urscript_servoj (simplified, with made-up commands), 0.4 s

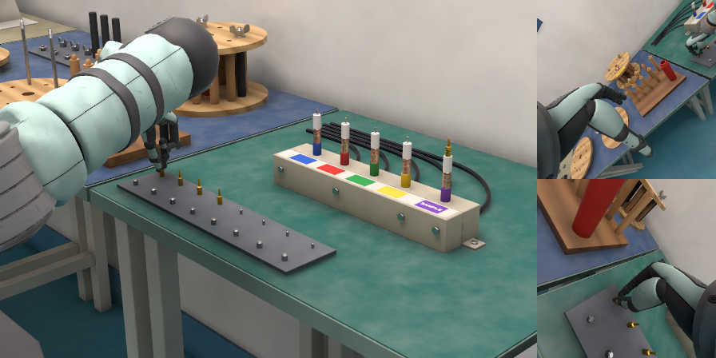R joints 118 12 -96 71 -126 66 -123, 561 169 31, 0 0 -100, 94 34 0, 0, tips 13 32 104, 14 44 105, 5 37 61. L joints -14 93 75 107 140 -122 61, 373 466 290, 0 0 -100, -100 0 0, 81, tips 13 10 103, 18 -89 104, 3 -90 105. Torso joints 164. Base. Camera -185 -946 544, 61 70 -38, 75 -66 -2
right: servoj([2.0544, 0.2144, -1.6839, 1.2324, -2.1944, 1.1470, -2.1391])
right: rq_move(255)
right: set_thumb([0.013, 0.032, 0.104])
right: set_index([0.014, 0.044, 0.105])
right: set_middle([0.005, 0.037, 0.061])
left: servoj([-0.2444, 1.6277, 1.3011, 1.8655, 2.4470, -2.1377, 1.0638])
left: rq_move(0)
left: set_thumb([0.013, 0.010, 0.103])
left: set_index([0.018, -0.089, 0.104])
left: set_middle([0.003, -0.090, 0.105])
set_torso([0.164])
set_base([0.000, 0.000, 0.0000])

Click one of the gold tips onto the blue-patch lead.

right: servoj([2.0584, 0.2136, -1.6818, 1.2302, -2.1901, 1.1496, -2.1433])
right: set_thumb([0.014, 0.036, 0.103])
right: set_index([0.015, 0.039, 0.104])
right: set_middle([0.005, 0.037, 0.059])
set_base([0.000, 0.000, 0.0004])
